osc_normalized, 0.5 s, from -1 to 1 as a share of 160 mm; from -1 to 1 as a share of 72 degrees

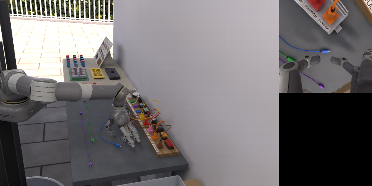R 607 75 61, 0 0 -100, 93 -38 0, 29, tips 0 -27 158, 30 122 160, 0 25 160, -30 125 157. Base. Camera 910 -1108 863, -15 91 -39, 98 19 6

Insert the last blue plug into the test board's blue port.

[0.000, -0.001, -0.122, 0.000, 0.000, 0.020, 0.62, 0.000, 0.000, 0.000, 0.000, 0.000, 0.000, 0.000, 0.000, 0.000, 0.000, 0.000, 0.000, 0.000, 0.000, 0.000]
